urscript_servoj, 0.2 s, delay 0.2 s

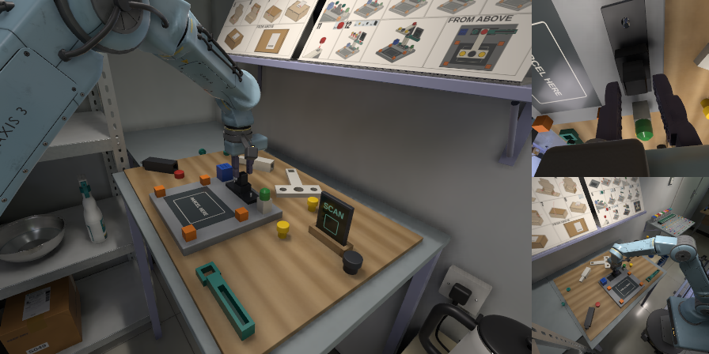R joints 18 39 5 82 -22 69 -82, 621 -157 101, 0 0 -100, 77 -64 0, 29. Torso joints 464. Camera 43 -358 392, 87 19 -44, 24 -97 5
servoj([0.3215, 0.6817, 0.0792, 1.4309, -0.3914, 1.2110, -1.4346])
rq_move(151)
set_torso([0.464])

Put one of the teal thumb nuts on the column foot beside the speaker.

servoj([0.3102, 0.6759, 0.1210, 1.3473, -0.4377, 1.2384, -1.5642])
rq_move(130)
